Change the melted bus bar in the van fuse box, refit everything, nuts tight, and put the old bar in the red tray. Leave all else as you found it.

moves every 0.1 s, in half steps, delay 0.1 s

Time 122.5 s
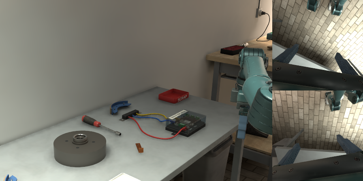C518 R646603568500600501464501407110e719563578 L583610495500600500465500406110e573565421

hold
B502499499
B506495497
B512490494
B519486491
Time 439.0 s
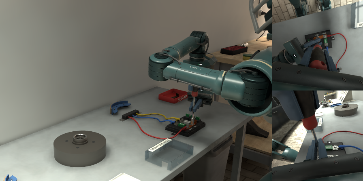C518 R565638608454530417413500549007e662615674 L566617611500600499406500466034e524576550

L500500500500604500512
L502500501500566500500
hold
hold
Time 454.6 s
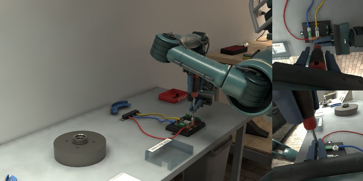C518 R565638608454530417412499548006e662615674 L566617610500600500576500564046e527559547

L500500500500384500500e511472496
L500500500500384500500
L501500498500382500500
L501500498500384500500
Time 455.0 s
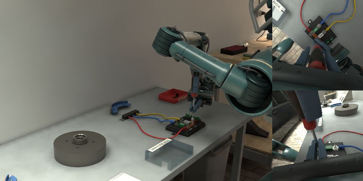C518 R565638608454530417412499548006e662615674 L566617610500600500498500600046e529553546

L500500500500392500460
L500500500500432500460
L500500500500478500460
L500500500500498500467
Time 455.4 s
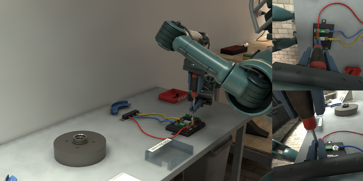C518 R565638608454530417412499548006e662615674 L566617610500600500432500573034e531548545

hold
hold
hold
hold
L502500501500522500500
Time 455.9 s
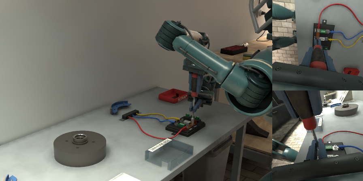C518 R565638608454530417413499548006e662615674 L566617610500600500431500572029e531548545

L502500501500550500500
L502500501500580500500
L500500500500602500500
L500500500500608500500e489520500
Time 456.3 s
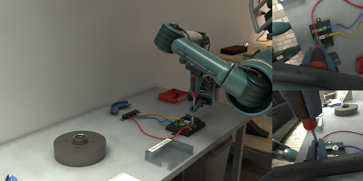C518 R565638608454530417413499548007e662615674 L566617611499600500470500595029e530551546

L500500500500612500500
L500500500500614500500
L500500500500614500500
L501500498501612498500
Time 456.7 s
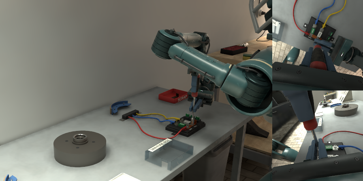C518 R565638608454530417413499548007e662615674 L566617610499600500552500586029e528556547

L501500498500612500500
L501500498500612500500
L500500500500614500500e496516500
L500500500500614500500
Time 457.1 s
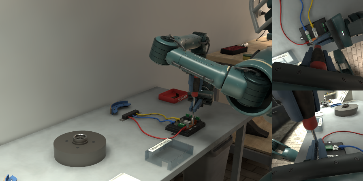C518 R565638608454530417413499548007e662615674 L566618610500600501598500518029e526561547

L500500500500612500500
L500500500500614500500
L500500500500612500500
L500500500500614500500
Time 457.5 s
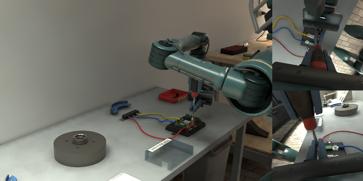C518 R565638608454530417413499548007e662615674 L566618610500600501577500437029e525565547

L500500500500612500500e498512504
L500500500500612500500
L500500500500614500500
L499500502500612500500
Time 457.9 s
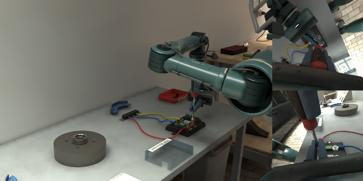C518 R565638608454530417413499548007e662615674 L566618610501600500503500400029e524569548

L499500502500612500500
L499500502500612500500
L500500500500612500500
L500500500502612501500e501506503
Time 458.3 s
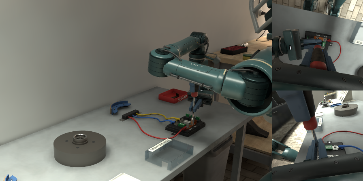C518 R565638608454530417413500549007e662615674 L566618610501600499427500432029e524573549

L502500501502614501500
L501500503500614500500
L501500503500604500517
L500500500502566501500
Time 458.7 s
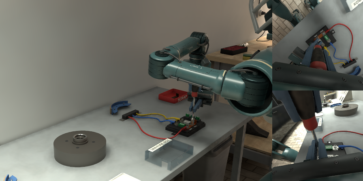C518 R565638608454530417413500549007e662615674 L566618611500600499401500510030e524575550

L500500500502522501500
L500500500
L500500500500492500500
L500500500501450498500
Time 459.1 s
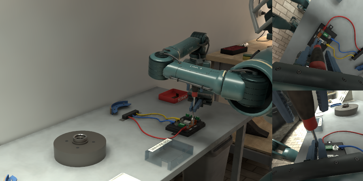C518 R565638608454530417412499548006e662615674 L566618611499600500404500528046e524575550

L500500500501406498500
L500500500500388500500
L500500500500384500500e500482496
L500500500500384500500
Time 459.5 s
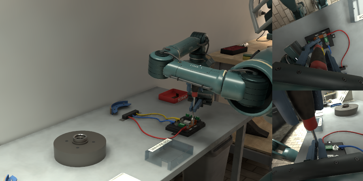C518 R565638608454530417412499548006e662615674 L566618611500600500408500461046e524574550

L501498498500382500500
L501500498501382498500
L500500500501384498500
L500500500500384500500
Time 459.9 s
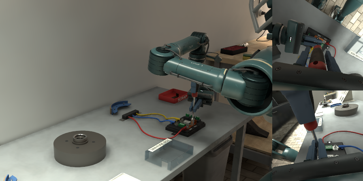C518 R565638608454530417412499548006e662615674 L566618611500600500472500404046e524571549

L500500500500382500500e503478497
L500500500500382500500
L500500500500382500500
L500500500500384500500
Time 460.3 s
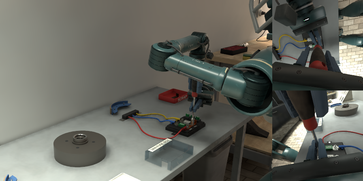C518 R565638608454530417412499548006e662615674 L566618611500600500557500418046e525567548

L500500500500384500500
L500498500500384500500
L500498500501382498500e505476493
L501500498500382500500
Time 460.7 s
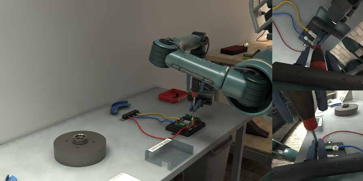C518 R565638608454530417412499548006e662615674 L566617611500600500600500492046e526564548

L501500498500384500500
L500500500500384500500
L498500499500382500500
L500500500500382500500
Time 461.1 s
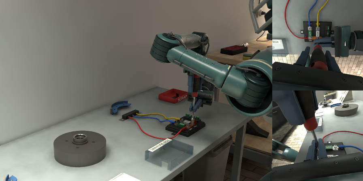C518 R565638608454530417412499548006e662615674 L566618610500600500570500572046e527559547

L500500500500382500500
L500500500500384500500
L500500500500384500500e512468497
L500500500500384500500
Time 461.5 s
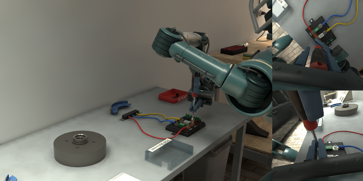C518 R565638608454530417412499548006e662615674 L566618610500600500488500599046e528554546

L500500500500392500460
L501500498500432500460
L500500500500476500460
L500500500500496500464
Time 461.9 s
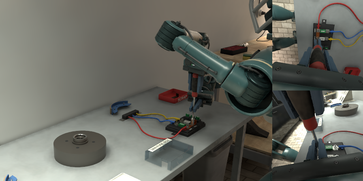C518 R565638608454530417412499548006e662615674 L566618610500600500432500573034e531548545

hold
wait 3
L500500500501524498500
L500500500501550498500
L500500500501570498500
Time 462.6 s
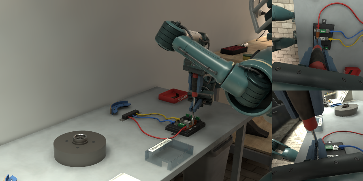C518 R565638608454530417413499548006e662615674 L566618610500600500437500577033e531549545

L500500500501584498500
L500500500500590500500
L502500501500590500500
L502500501500590500500
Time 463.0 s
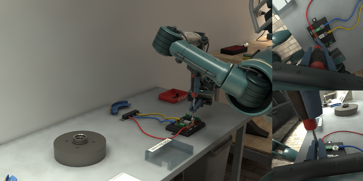C518 R565638608454530417413499548007e662615674 L566618610500600500492500600033e528554546

L500500500501592498500
L500500500501592498500
L502500501500592500500
L502500501500590500500
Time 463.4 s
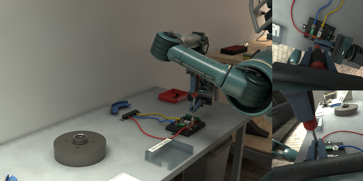C518 R565638608454530417413499548007e662615674 L566618610500600500557500582033e527558546

L502500501500592500500e497512503
L500500500500592500500
L500500500500590500500
L500500500500590500500
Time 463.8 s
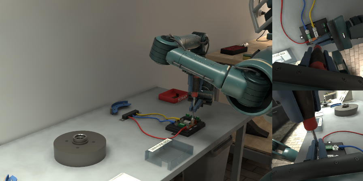C518 R565638608454530417413499548007e662615674 L566618611500600500597500526033e526562547

L500500500500592500500
L500500500500592500500
L500500500500590500500
L500500500500592500500
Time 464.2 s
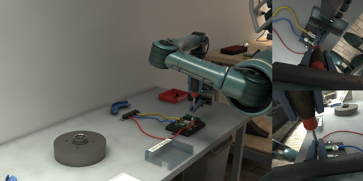C518 R565638608454530417413499549007e662615674 L566618611500600500591500459033e525565548

L500500500500592500500
L500500500499592502500e501504503
L501500498499590502500
L500498500500592500500
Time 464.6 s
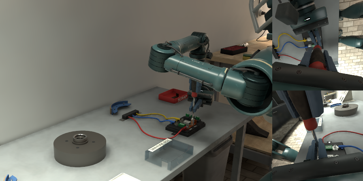C518 R565638608454530417413500548007e662615674 L566618611500600500544500410033e525568548

L500498500500592500500
L500498500500594500500
L500500500502594501500
L500500500502594501500
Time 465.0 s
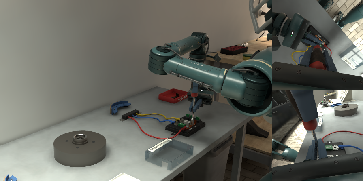C518 R565638608454530417413500549007e662615674 L566618610500600500477500403033e525571549

L500498500502592501500
L502498501500570500500
L502498501500548500500
L502498501500538500500
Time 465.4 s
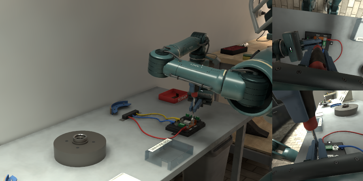C518 R565638608454530417413499548007e662615674 L566618610500600500426500433033e524573549

L500498500500538500500
L500500500500492500500
hold
hold
